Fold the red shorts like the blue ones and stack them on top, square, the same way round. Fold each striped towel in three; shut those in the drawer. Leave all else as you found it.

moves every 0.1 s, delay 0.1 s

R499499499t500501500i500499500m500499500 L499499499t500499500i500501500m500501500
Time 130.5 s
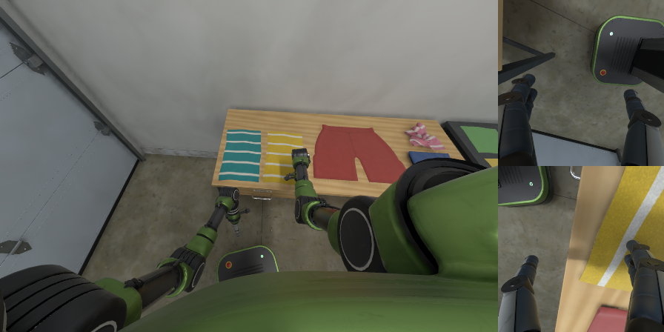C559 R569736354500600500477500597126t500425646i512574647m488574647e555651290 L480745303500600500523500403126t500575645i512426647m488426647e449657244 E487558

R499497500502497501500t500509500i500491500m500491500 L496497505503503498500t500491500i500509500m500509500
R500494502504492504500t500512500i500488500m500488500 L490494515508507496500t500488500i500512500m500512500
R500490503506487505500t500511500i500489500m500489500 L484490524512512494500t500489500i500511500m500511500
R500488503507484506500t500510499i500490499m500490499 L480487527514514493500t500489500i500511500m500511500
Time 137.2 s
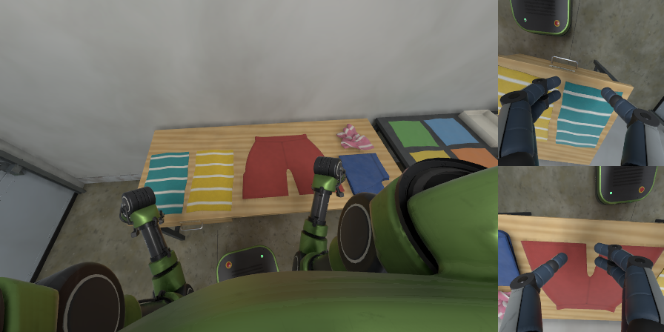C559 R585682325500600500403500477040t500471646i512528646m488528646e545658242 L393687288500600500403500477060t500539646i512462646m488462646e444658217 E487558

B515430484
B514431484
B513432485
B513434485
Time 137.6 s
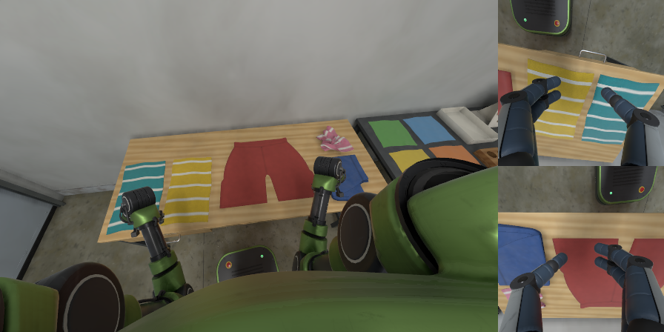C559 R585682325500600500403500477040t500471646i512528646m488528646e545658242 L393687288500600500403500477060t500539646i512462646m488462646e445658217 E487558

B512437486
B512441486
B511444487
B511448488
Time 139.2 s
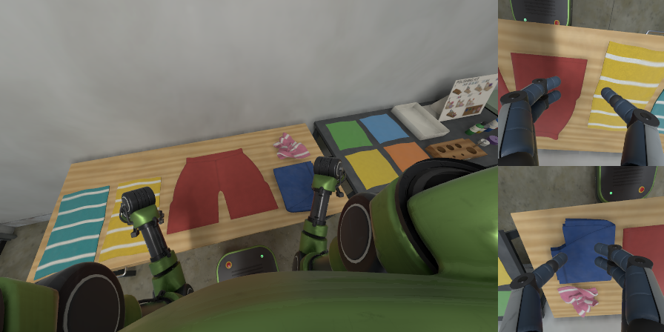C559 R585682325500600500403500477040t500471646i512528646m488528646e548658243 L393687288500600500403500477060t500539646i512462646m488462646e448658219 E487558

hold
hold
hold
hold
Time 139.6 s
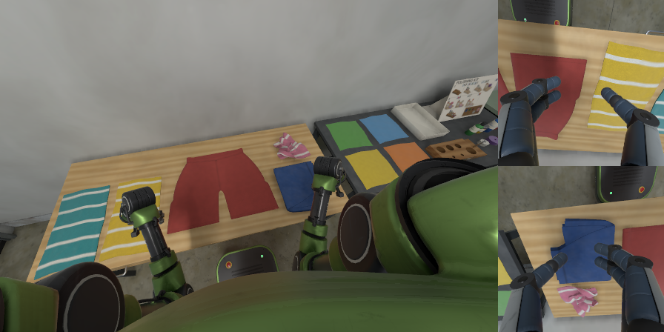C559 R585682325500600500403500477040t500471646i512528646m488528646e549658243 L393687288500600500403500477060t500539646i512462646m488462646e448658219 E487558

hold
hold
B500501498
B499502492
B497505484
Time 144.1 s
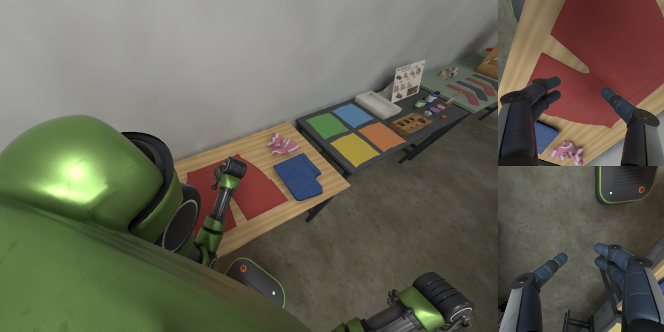C555 R628684231500600500417500556040t500471646i512528646m488528646e544660202 L471689346500600500417500556060t500539646i512462646m488462646e457660260 E534554

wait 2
R503501516506503499500t500495500i500505500m500505500 L501501506500498500500
R506503533513506498500t500492500i500508500m500508500 L503503513501497499500
R508504547518509498500 L505504519501496499500
R508503552519510499500 L506505522501495499500
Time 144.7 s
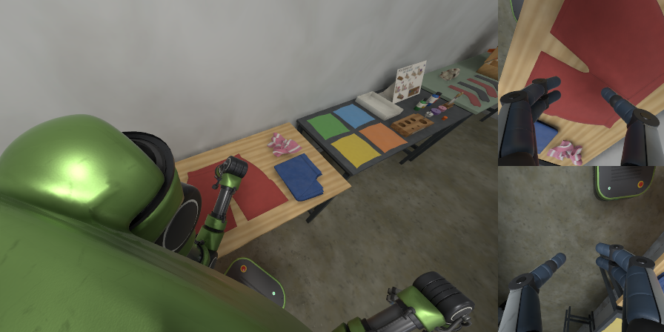C555 R629684236501600505419498558047t500467646i512531646m488531646e545660203 L472689348500600500416500555060t500539646i512462646m488462646e458660262 E534554

R506502553519511499500 L506504522501495499500
R506500553519511500500 L506504522501495499500
R504499552520512501500 L505503521501495499500
R503497551520512502500 L505502521501495499500
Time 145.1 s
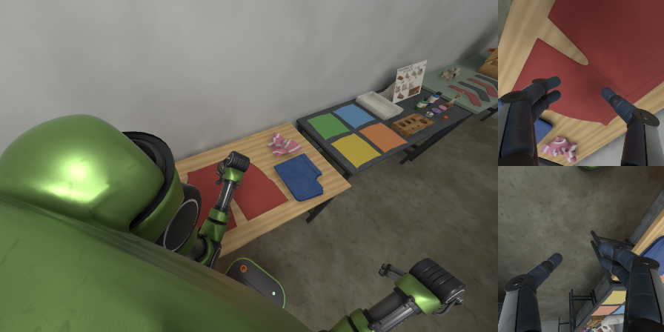C555 R632685253504597526426486566055t500463646i512535646m488535646e550660205 L473691355501600501413501550060t500539646i512462646m488462646e461660268 E534554

R502496551519512503500 L505502521501495499500
R501494551518512503500 L505501522502495499500
R500494550518512504500 L505501522502495500500
R499493549518513505500 L505500522501495500500
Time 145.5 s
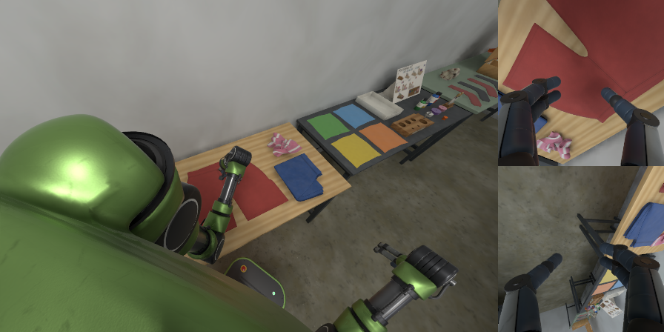C555 R633684271507589545436469571055t500463646i512535646m488535646e554660209 L475692363502600502411501545060t500539646i512462646m488462646e463660276 E534554

R498492548517513506500 L505500522501495499500
R497491547516514507500 L504500522501495499500
R495491546516514508500 L504499522502495499500
R494491545515514509500 L504498522502495499500
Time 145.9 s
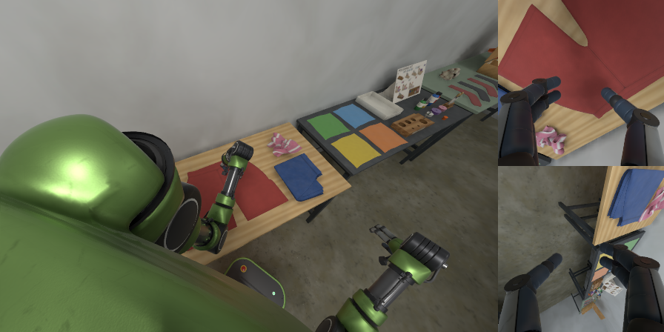C555 R632682288509579560450452572055t500463646i512535646m488535646e559660213 L477692370502600503408501540060t500539646i512462646m488462646e465659283 E534554

R493490544515514509500 L504498522501495500500
R493490543514514510500 L503497522501495500500
R492490542513514511500 L503497522501495500500
R491490541512514511500 L503497522502495499500
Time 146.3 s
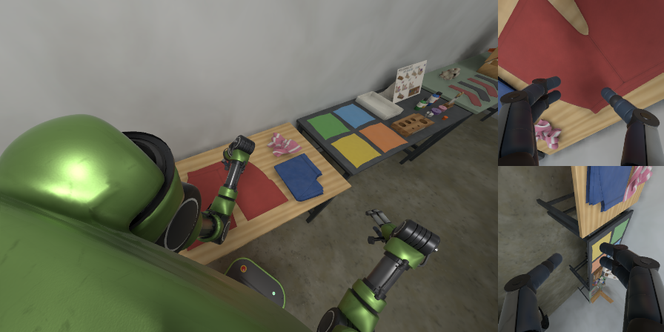C555 R630678303513569571467436569055t500463646i512535646m488535646e562659217 L478692378503600505406501534060t500539646i512462646m488462646e468658290 E534554

R489490540511514512500 L504496522502495499500
R488491539510515512500 L504495522502495499500
R487491537509515513500 L503495522502495500500
R486492536509515514500 L503495522501495500500
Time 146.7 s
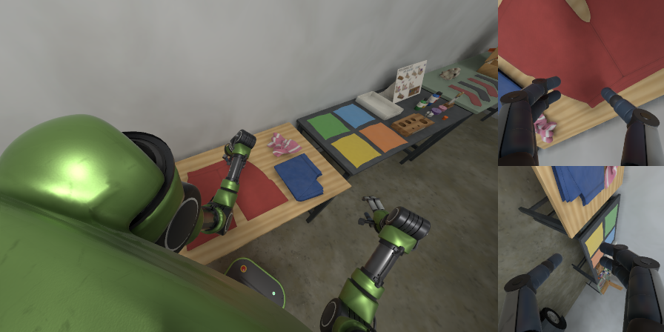C555 R627675317516562577488424564055t500463646i512535646m488535646e565658223 L480691386503600506404501529060t500539646i512462646m488462646e470656297 E534554

R485492534508515515500 L502494522501495500500
R484493533507515515500 L502493521501495499500
R482493531505515515500 L502492521502494499500
R481493530504514515500 L502492521502494499500
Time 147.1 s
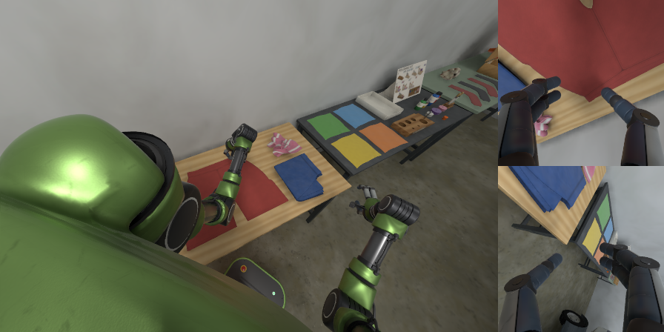C555 R623673329521558579512419557055t500463646i512535646m488535646e567656228 L480689393503600508403501523060t500539646i512462646m488462646e471653304 E534554

R479494529503514516500 L502492521502495500500
R478495528503514516500 L502491521502495500500
R477496526502515517500 L502491521502495500500
R475496524500514517500 L501490520502495500500
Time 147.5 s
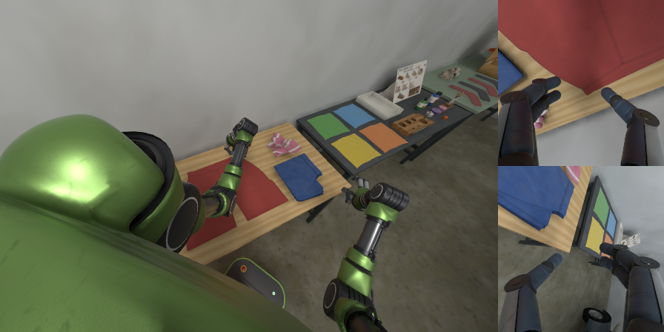C555 R616671339523559577535421550055t500463646i512535646m488535646e568655235 L481687401503599510402501517060t500539646i512462646m488462646e473649311 E534554

R473496523499514517500 L501490520501495500500
R472496521498514516500 L501489520501494500500
R470497520497514516500 L501489520501494500500
R469498518496514516500 L500488520502494500500
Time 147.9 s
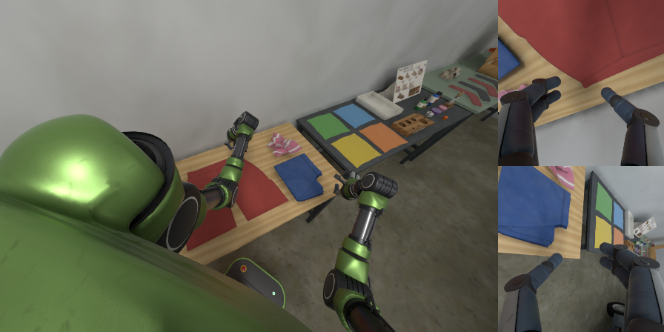C555 R607670347525564573557430542055t500463646i512535646m488535646e569652241 L482684408502599511401501511060t500539646i512462646m488462646e475645318 E534554

R467498516495513517500 L500487519502495500500
R466497514494513517500 L500487519502495500500
R465497513493512517500 L500486518502495500500
R463497511492512516500 L500486518502495500500
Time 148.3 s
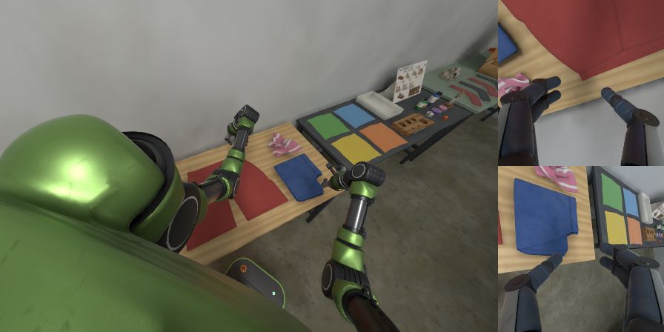C555 R597670353523572565575444535055t500463646i512535646m488535646e568650247 L482681414501599513400501505060t500539646i512462646m488462646e476640324 E534554

R461497509491512516500 L499486518502495500500
R460496507490512515500 L499485518502494500500
R459495506489511515500 L499484517502494500500
R458495504488511515500 L499484516502494500500
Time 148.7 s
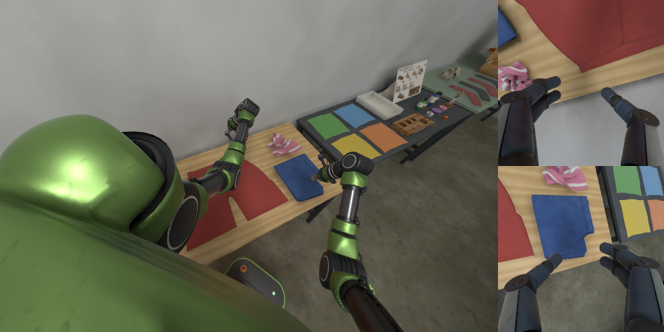C555 R584669356518582554588462528055t500463646i512535646m488535646e566647253 L481676421500599515400501499060t500539646i512462646m488462646e477635330 E534554

R457493502487510514500 L498484516502495500500
R457493499486510514500 L498483516502495501500
R456491497486510513500 L498483516502495501500
R455491495485510513500 L498482515502495501500
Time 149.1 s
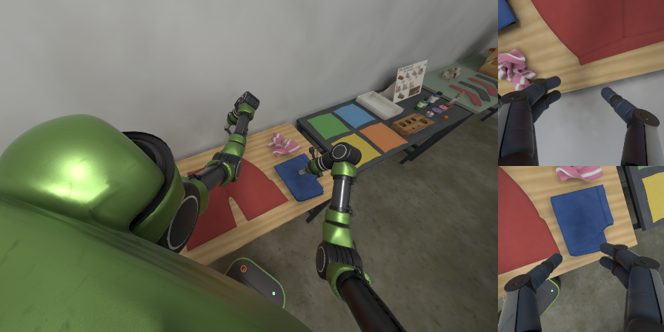C555 R570668357510591540596481521055t500463646i512535646m488535646e564643259 L481671427499599517400500492060t500539646i512462646m488462646e478629336 E534554

R455489494484509512500 L498482515502494500500
R457489493484508511500 L498482513502495500500
R469491494489505508500 L498487509501496500500
R483495495
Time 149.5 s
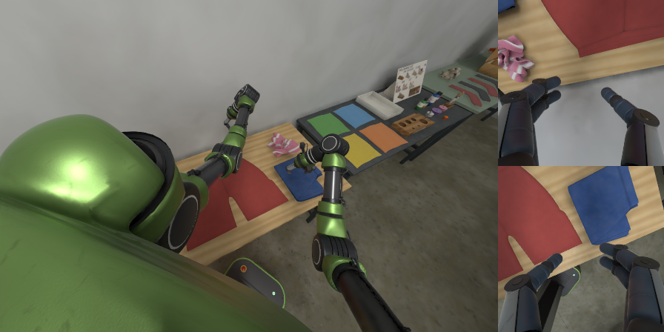C555 R555665356500598522599497512055t500463646i512535646m488535646e561639264 L480666433497598519401500486060t500539646i512462646m488462646e479623341 E534554

R494497497498501502500
hold
L501498497
hold
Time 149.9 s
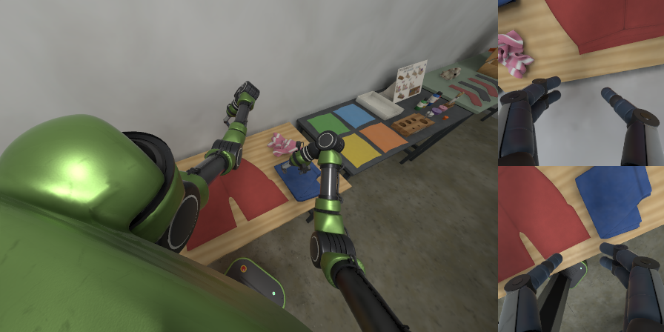C555 R550664355497599517600502510055t500463646i512535646m488535646e560638266 L480664434497598519401500484060t500539646i512462646m488462646e479621342 E534554

hold
hold
R502500498 L501498497
hold
hold
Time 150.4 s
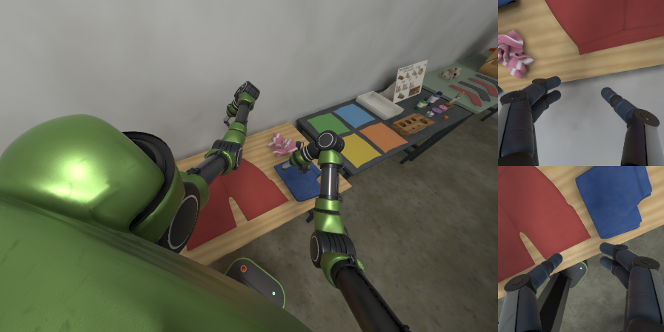C555 R551664355497599517600502510055t500463646i512535646m488535646e560638266 L480664434497598519401500484060t500539646i512462646m488462646e479621342 E534554

hold
R500499498
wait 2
R500500498 L501500498
R500504498e501503502 L501503498e501502502
R500510498e501509502 L501509498e501508502
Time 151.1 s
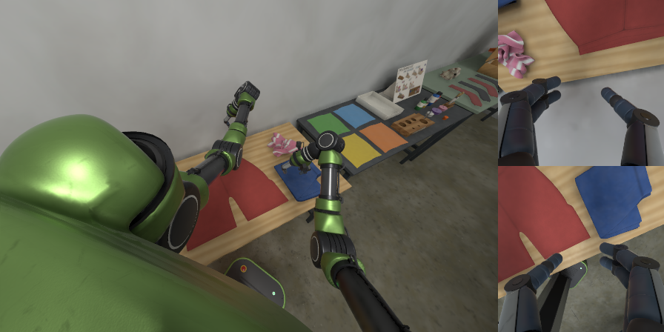C555 R551664355497599517600502510055t500463646i512535646m488535646e560639266 L480664434497598519401500484060t500539646i512462646m488462646e479621342 E534554

R501517498e501517502 L500516498e501515502
R501523499e501522502 L500522498e501520502
R501529499e501525501 L500528499e501524502
R500532499e500527500 L500532498e501526501
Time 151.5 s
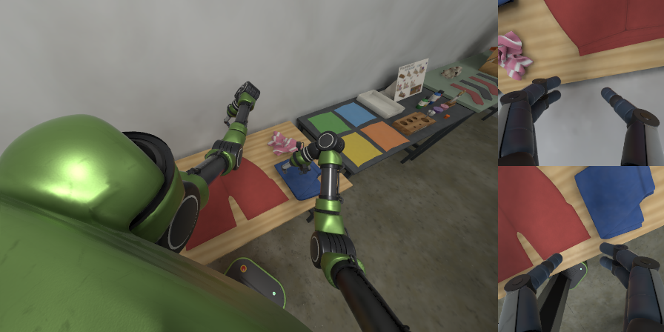C555 R551664355497599517600502510055t500463646i512535646m488535646e560639266 L480664434497598519401500484060t500539646i512462646m488462646e479621342 E534554

R500531498e500527500 L500531498e501526501
R500528498e500526501 L500528498e501525501
R500527498e500526501 L500526498e501524502
R500525498e501525502 L500525498e501524502
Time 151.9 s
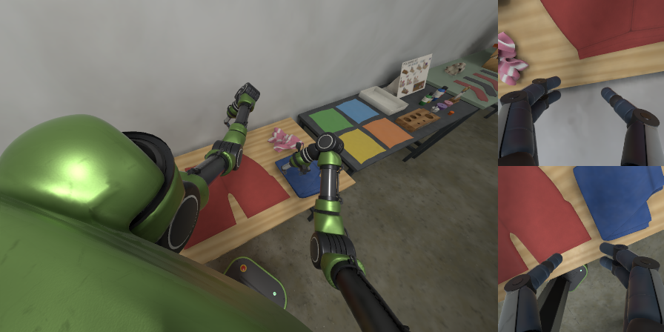C555 R551666355497599517600502510055t500463646i512535646m488535646e560639265 L480666434497598519401500484060t500539646i512462646m488462646e479621342 E534554

R500526498e501525502 L500525498e501524502
R500525499e501525502 L500525498e501524502
R500526499e501525502 L500525498e501524502
R500525499e501525502 L500524498e501524502
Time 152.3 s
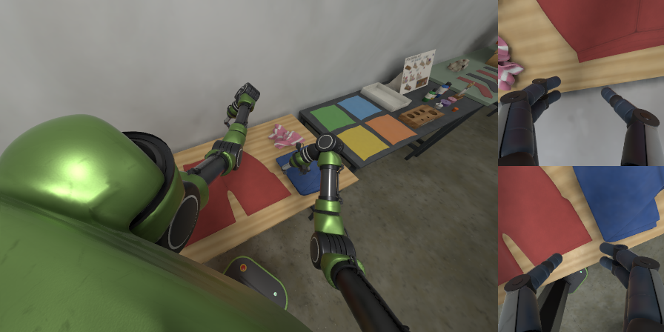C555 R551666355497599517600502510055t500463646i512535646m488535646e560639265 L480666434497598519401500484060t500539646i512462646m488462646e479621342 E534554

R500525498e501526502 L500525498e501524502
R500526498e501526502 L501525498e501524502
R500526498e501526502 L501526498e501524502
R501526498e501526502 L501525499e501524502
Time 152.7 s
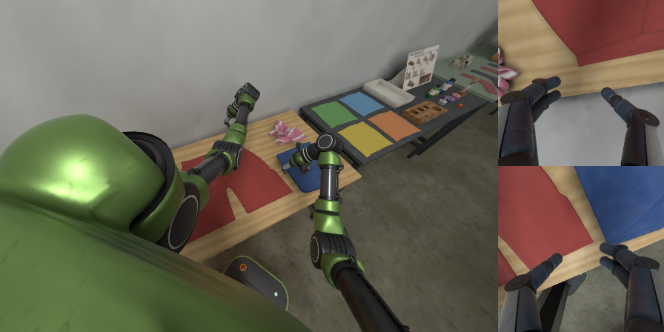C555 R551666355497599517600502510055t500463646i512535646m488535646e560639265 L480666434497598519401500484060t500539646i512462646m488462646e479621342 E534554

R501527499e501526502 L500527499e501525502
R501526499e501526502 L500526499e501525502
R500527499e500526502 L500527498e500526501
R500526498e500526501 L500526498e500525501
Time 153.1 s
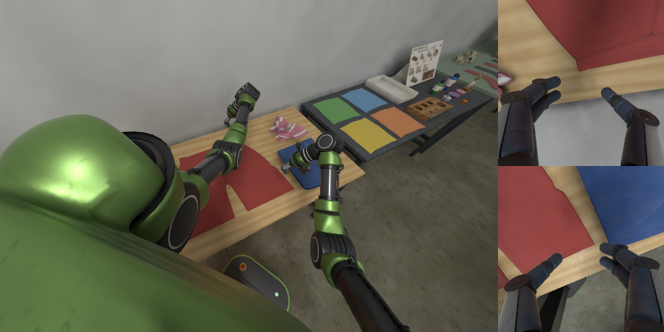C555 R551666355497599517600502510055t500463646i512535646m488535646e560639265 L480666434497598519401500484060t500539646i512462646m488462646e479621342 E534554

R500524498e500525502 L500523498e501524502
R500519498e501524503 L500518498e501523502
R500512499e501516503 L500511498e501516502
hold
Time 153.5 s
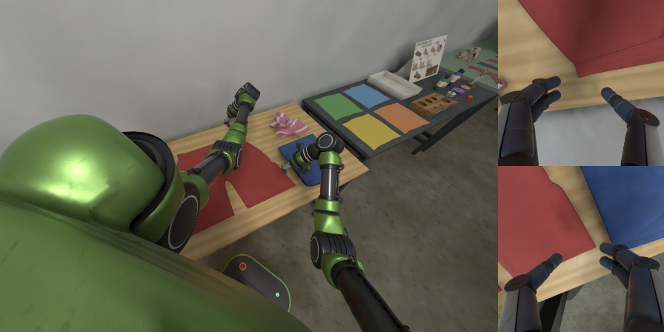C555 R551665355497599517600502510055t500463646i512535646m488535646e560639266 L480665434497598519401500484060t500539646i512462646m488462646e479621342 E534554

hold
hold
R500510498497497499500 L500509498
R500520499494493498500 L501519499
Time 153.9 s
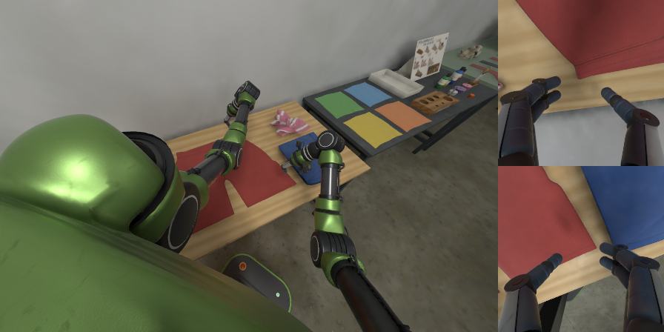C555 R551664355497599517600502510055t500463646i512535646m488535646e560638266 L480664434497598519401500484060t500539646i512462646m488462646e479621342 E534554

R501528500492490498500 L501527499
R501530500491489497500 L501530500
R501530500491488497500 L501530499
R500529499491489497500 L501528499
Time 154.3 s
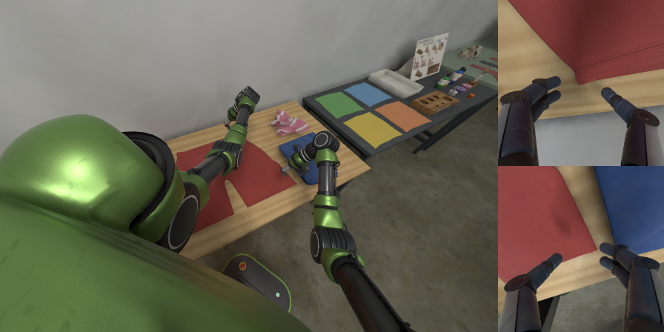C555 R551672355498600509598501519055t500463646i512535646m488535646e560636269 L480672434497598518401500484060t500539646i512462646m488462646e479621342 E534554

R500524499494492498500 L501523498
R500518498 L501518498
R501514498 L501514498
R501513498 L500512498
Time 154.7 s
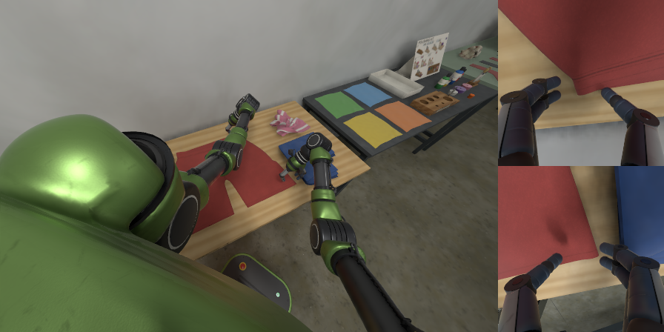C555 R551680355500600500596500528055t500463646i512535646m488535646e559632273 L481680434497598519401500484060t500539646i512462646m488462646e479621342 E534554

R500513499500500500500 L500511498
R500512499 L500511498
R500508499
hold
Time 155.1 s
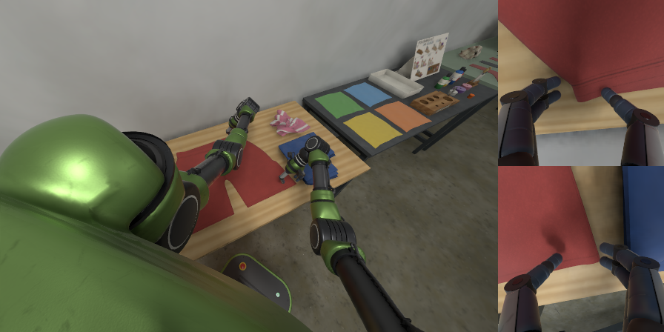C555 R551685355500600500596500529055t500463646i512535646m488535646e559632274 L481685434497598519401500484060t500539646i512462646m488462646e479621342 E534554

L500500498
hold
hold
hold
R500501499 L500501498
